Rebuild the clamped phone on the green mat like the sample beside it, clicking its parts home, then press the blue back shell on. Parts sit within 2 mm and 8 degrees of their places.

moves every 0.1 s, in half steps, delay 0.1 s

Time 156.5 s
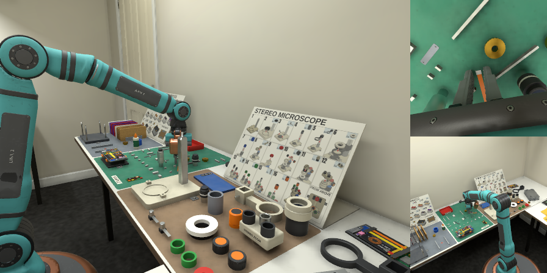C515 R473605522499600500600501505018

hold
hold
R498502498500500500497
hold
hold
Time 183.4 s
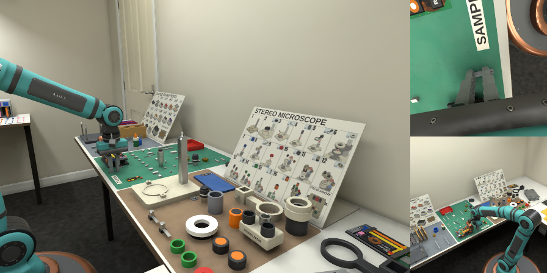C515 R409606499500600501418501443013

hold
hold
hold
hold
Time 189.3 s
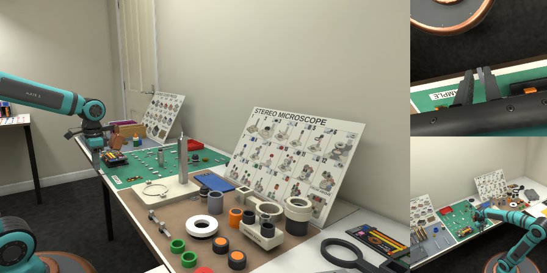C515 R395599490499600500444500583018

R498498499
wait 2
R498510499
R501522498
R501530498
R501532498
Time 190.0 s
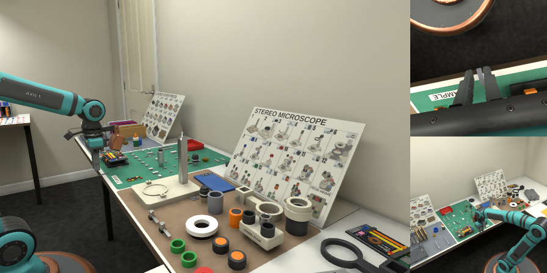C515 R395600490499600500444500583018

R498528499
R498522499
R500516500
R501510498
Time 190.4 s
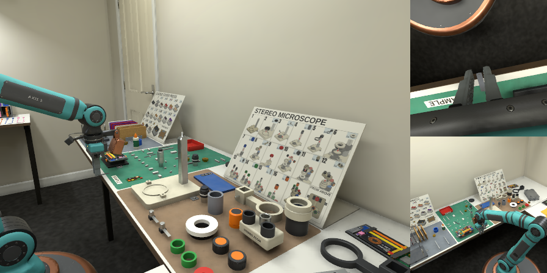C515 R395605490499600500444500583018

R499506497
hold
hold
hold
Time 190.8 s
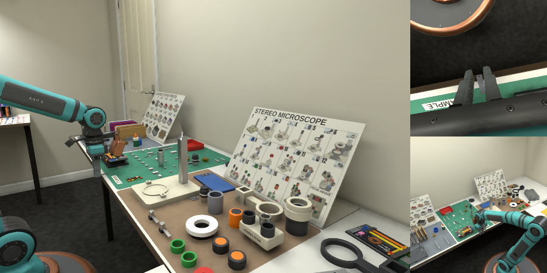C515 R395606490499600500444500583018

R500500500500500500497
hold
hold
R499498497500500500497
R499498497
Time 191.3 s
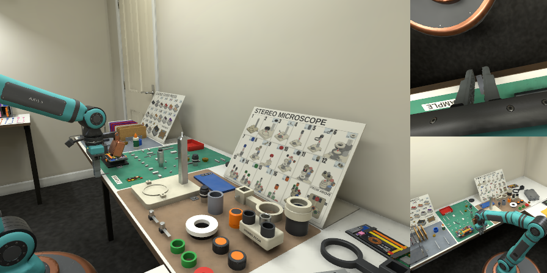C515 R395606490499600500444500583015

R499498497500500500497
hold
hold
R500496500
R500482500
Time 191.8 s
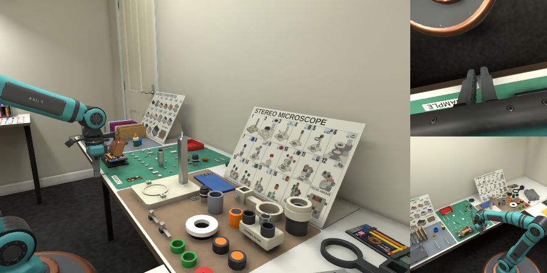C515 R395606490499600500444500583009

R501462503
R501434513
R504416529
R508424560
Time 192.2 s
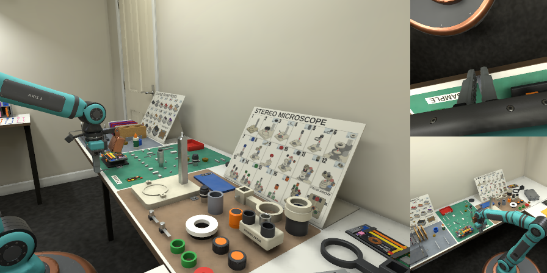C515 R395600491499600500444500583009

R511446584
R511472592
R509490583
R507496565
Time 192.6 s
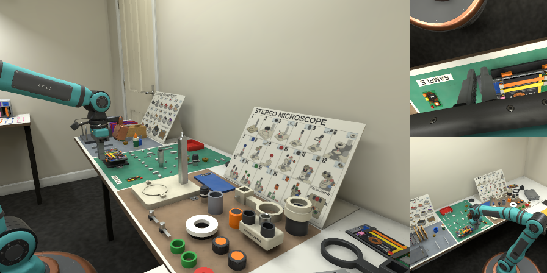C515 R397592502499600499444500583009

R505498549
R504500534
R502498526
R502498518
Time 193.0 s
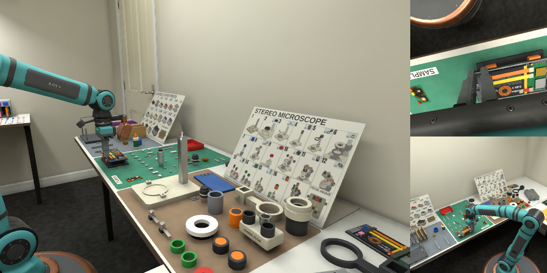C515 R398592510499600499444500583009

R501498513
hold
hold
hold
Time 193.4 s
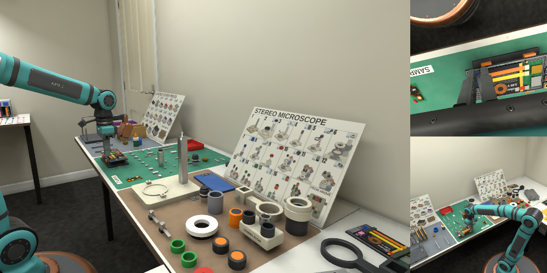C515 R398592513499600500444500583009

hold
R498506499500500500495
R498514499500498500495
R498520499500498500495
R498518499
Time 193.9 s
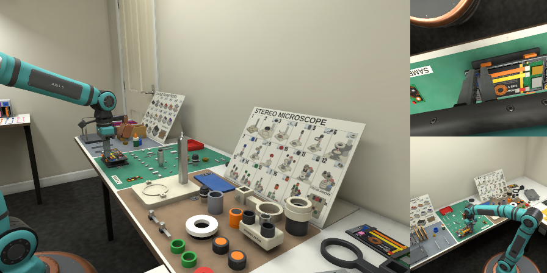C515 R398594513499600499444500583009

R498514499
R498510499
hold
R499504497500500500510
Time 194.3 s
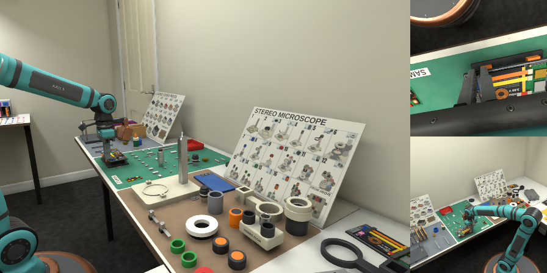C515 R398596513499600500444500583008

R499500497500500500505
hold
hold
hold
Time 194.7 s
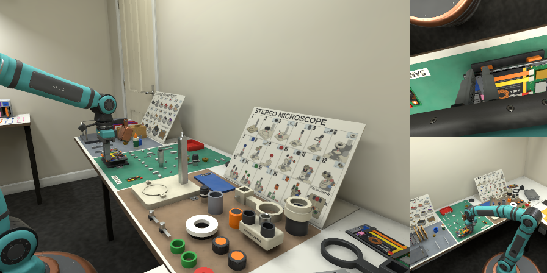C515 R398596512499600499444500583013

hold
R503492502
R510484507500500500496
R518484512
R524488514500500500493
R524494514
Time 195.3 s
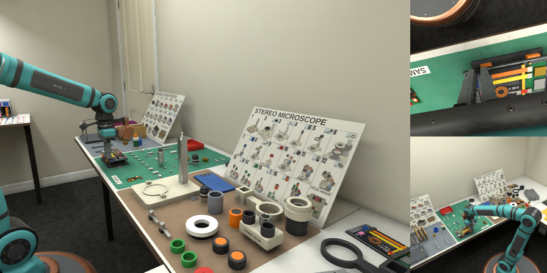C515 R399595513499600499444500583009

R521498512501500498495
R513506509
R507514505
R502518501
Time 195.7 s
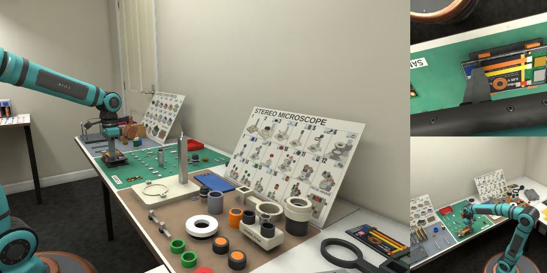C515 R402595516500600500444500583000

R500518500
hold
R500514500
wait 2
R502498504502498501500
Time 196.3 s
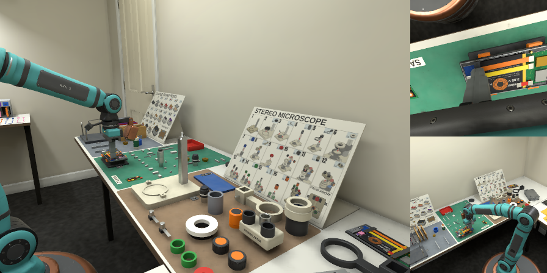C515 R403596516500600500444500583000

R511484512502496501500
R534478538502490501500
R560478568500484500500
R584488596500478500500
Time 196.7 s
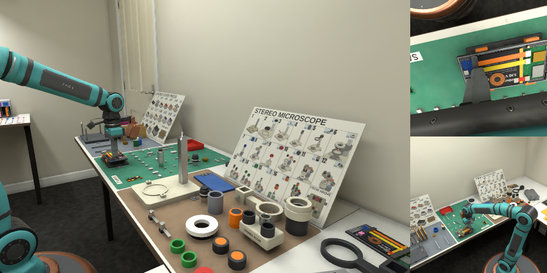C515 R405594519499600500441500581000

R600504614500474500500
R605512619500472500500
R600514614500474500500
R585512597501476499500
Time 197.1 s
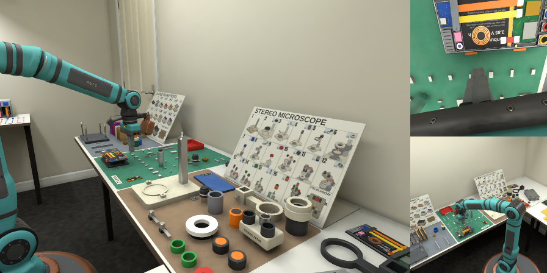C515 R420595536499600499431500572000

R568510579501482499500
R550506558501486499500
R536504543501490499500
R526502530
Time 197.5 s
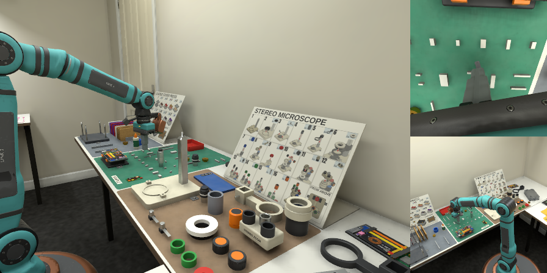C515 R430597548499600499424500565000

R518500521500494500500
R513500515
R509500511
hold
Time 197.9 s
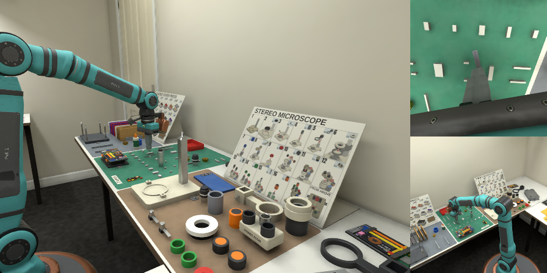C515 R434597551499600499422500563000

hold
hold
hold
R497512500
R497526500
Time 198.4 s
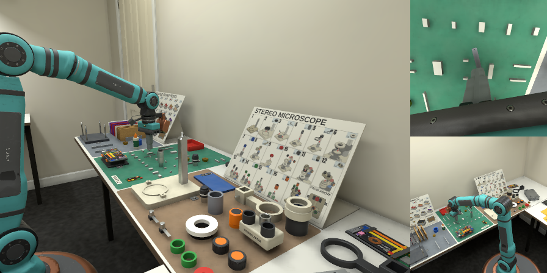C515 R434597552499600499422500563000

R498536501
R500538500
R502528499
R502520496
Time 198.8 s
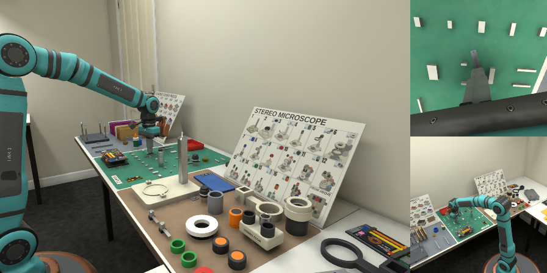C515 R434603552499600499422500563000

R502512496
R500512497
R500514497
R497516497
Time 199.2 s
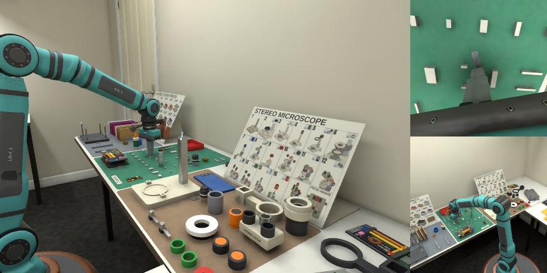C515 R435605552499600499422500563000

R490516490
R482520484
R471520474500500500500
R468520467
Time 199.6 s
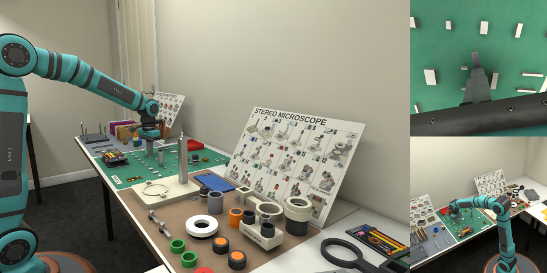C515 R434606551500600500422500563000

R470520465
R474520467
R480520472
R485520479
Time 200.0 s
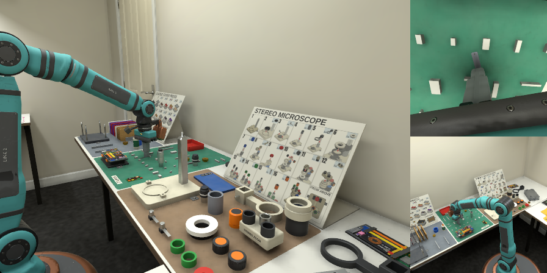C515 R431606547501600501422500563000

R489520483
hold
hold
hold
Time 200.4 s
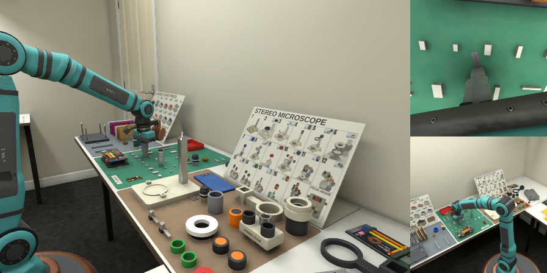C515 R430606546500600501422499563000

hold
R494504492
R494488492497498503500
R495470494498490501500
R496456495498476501500
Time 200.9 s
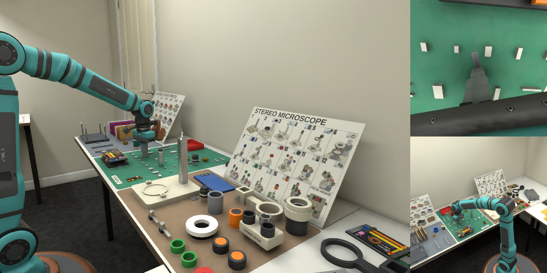C515 R429606545500600500422499563000

R497456500500452500500
R497470500500430500510
R498486501500414500509
R499492503500406500510
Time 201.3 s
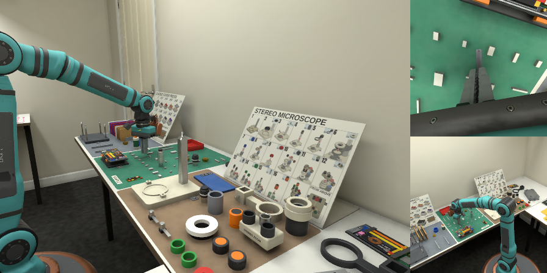C515 R429600545499600500409499541010

R499496503500402500500
R499496502500400500507
R498498500502398500500
R498498500502398500507
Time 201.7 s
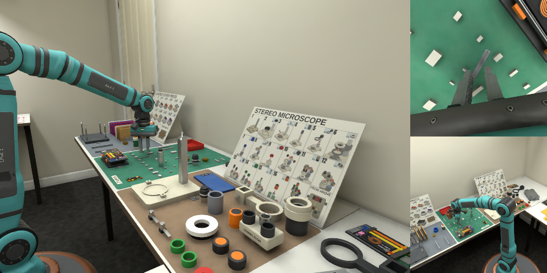C515 R429600546500600500400500491021

R498498500502404500500
R499498502500414500507
R499498502500430500500
R499498502500444500507
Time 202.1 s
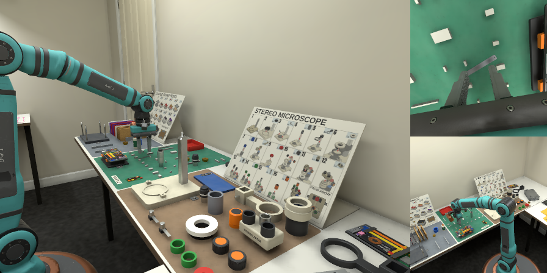C515 R429600546500600500417500445035

R498496499500458500500
R498496499500468500500
R499496499500478500500
R499498499500484500500
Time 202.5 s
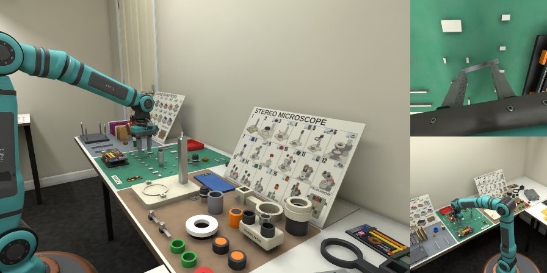C515 R429600546500600500432500427042

R497498500500488500500
R497500500500492500500
R497506500
R499514498
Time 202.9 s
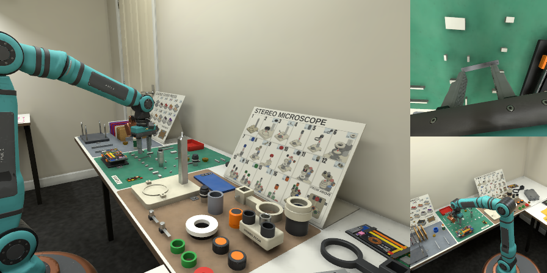C515 R429600546499600500437500423042

R499520498
R499522498
R500518497
R502514496
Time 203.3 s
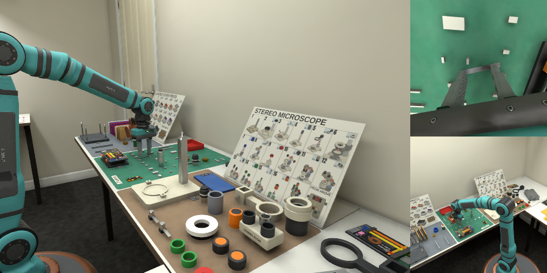C515 R429603546499600500437499422042

R503510495
R502510496
R500514497
R499516498500498500500
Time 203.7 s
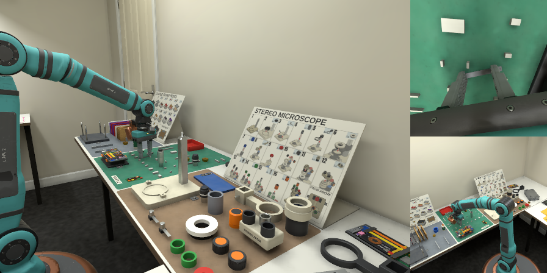C515 R430605546499600500437500422042

R497514500500492500500
R496514498500482500500
R496516498500468500500
R494518499498456501500
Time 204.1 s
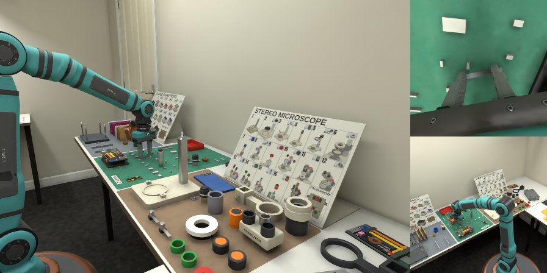C515 R430606546500600500440500420041

R495520496500444500500
R495520496500436500500
R494520494500430500500
R496520491498428501500
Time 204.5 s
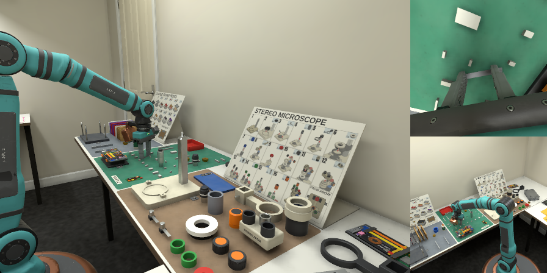C515 R430606546500600501464500407041

R498520488498426501500
R501520485500426500500
R501520482500428500500
R503520478500434500500
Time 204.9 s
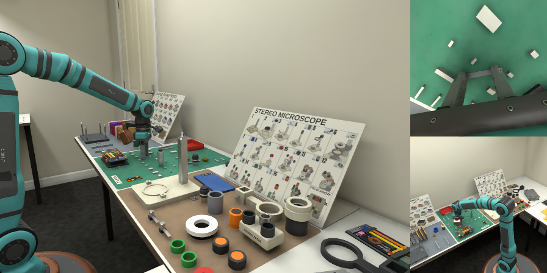C515 R429606545499600500500500400041

R507520474500444500500
R510520469498456500500
R515520464498470500500
R518520461
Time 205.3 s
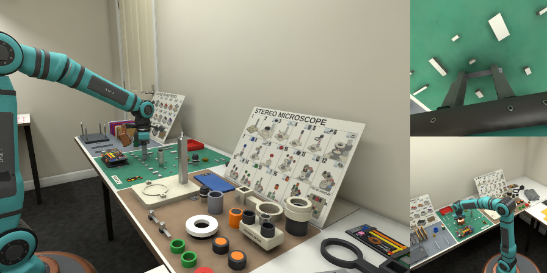C515 R430606542499600501527501404041

R516520467
hold
hold
hold
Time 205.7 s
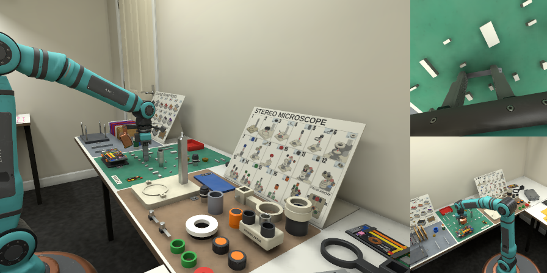C515 R432606539499600500532501405040

hold
hold
R509520480500496500500
R517520468
R528520455500502500500
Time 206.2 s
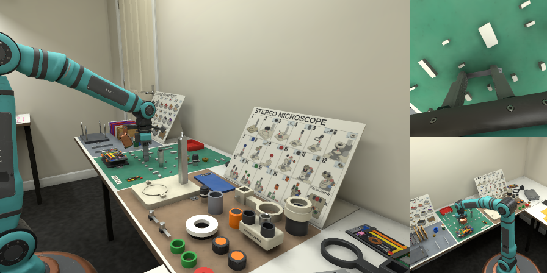C515 R432606538499600500533501406040

R533520448498514499500
R531522449498530499500
R526522452498546499500
R519522457500558500500
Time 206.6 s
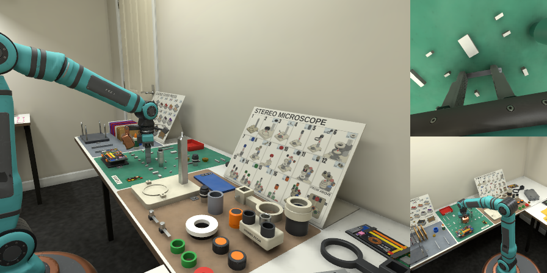C515 R437606532499600500525500403041

R515522462500566500500
R509522467498564500500
R504520472498558500500
R501520478498548500500
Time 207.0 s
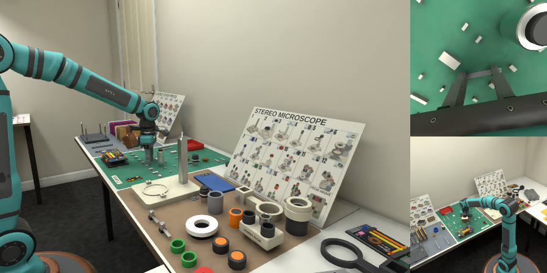C515 R439606528499600501494501400041

R500520482498538498500
R500520486498530498500
R498520488498522500500
R498520490498516500500
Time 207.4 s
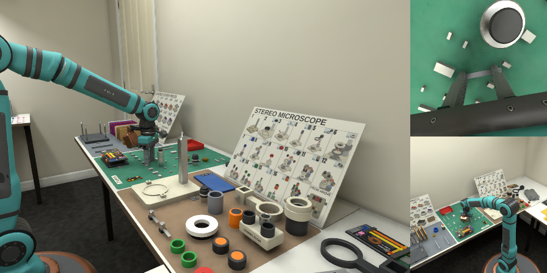C515 R439606526500600500475500403041

R498520492498512501500
hold
hold
hold
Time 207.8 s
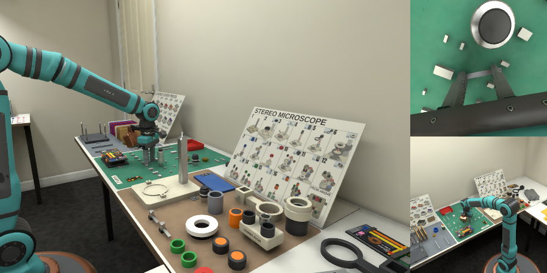C515 R439606525499600500470500405041

hold
R498520494500510500500
R498520492498520501500
R499520492498534501500
R499520490498544501500
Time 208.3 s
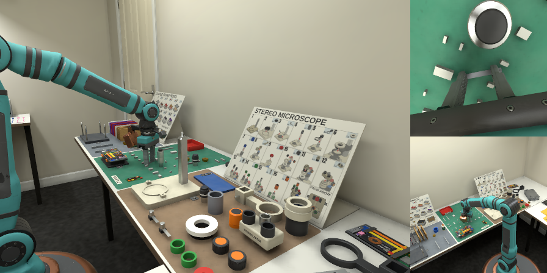C515 R439606525500600501467500406041

R496520484498552501500
R495520480498554501500
R491520475498554501500
R487520473498552501500
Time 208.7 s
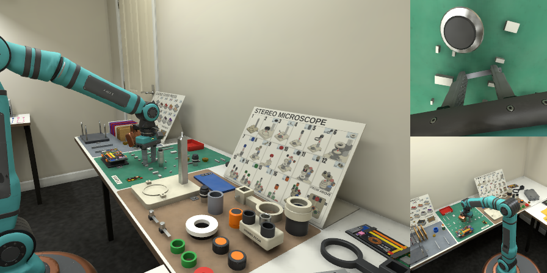C515 R439606524499600501446500416041

R481520471497550500500
R477520472497546500500
R471520470497536500500
R466520469499526501500
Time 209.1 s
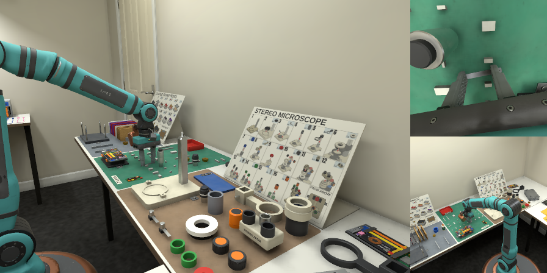C515 R438606521500600501427500432041

R460520464499516502500
R454520458
R447520455
R443520453497502500500
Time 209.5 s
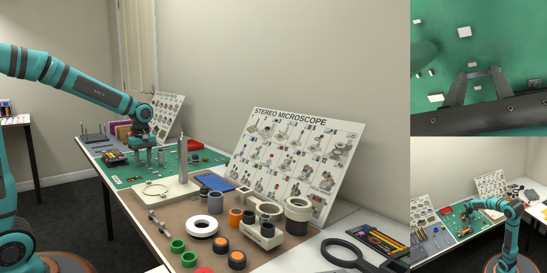C515 R434606517500600501420500441040

R439520451
R439520451
R436520451
R436520451
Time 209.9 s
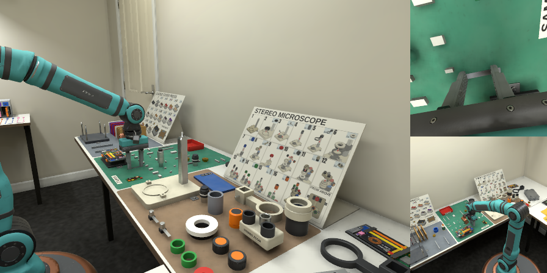C515 R426606511500600500419500441040

R435520453
R437520454499502502500
R442520458
R448520462
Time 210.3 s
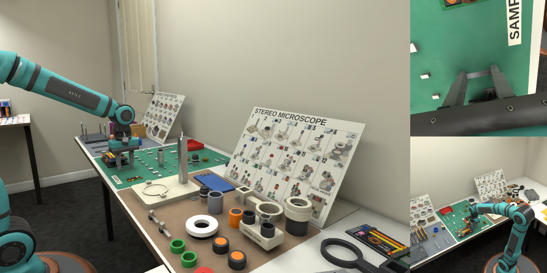C515 R418606504500600500419500441040

R456520469
R464520474
R472520480
R477520484
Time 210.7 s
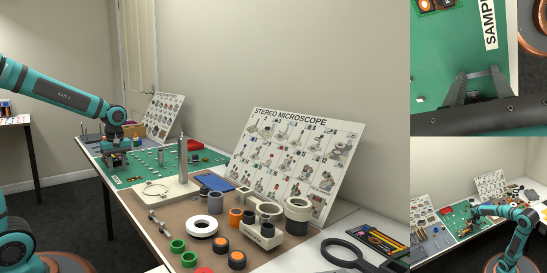C515 R412606500500600501419500442041

hold
hold
hold
hold
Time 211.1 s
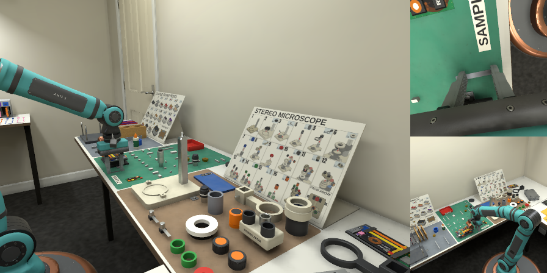C515 R410606499500600501419500442041

R484516488499502502500
R476514483
R469512478499504502500
R469510478
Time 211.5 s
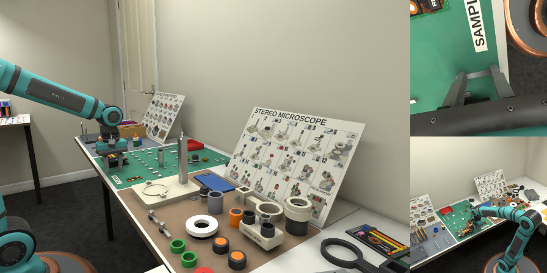C515 R408606498500600501418501443041

R472508481
R475508483499502502500
R480508486
R485506487499502502500
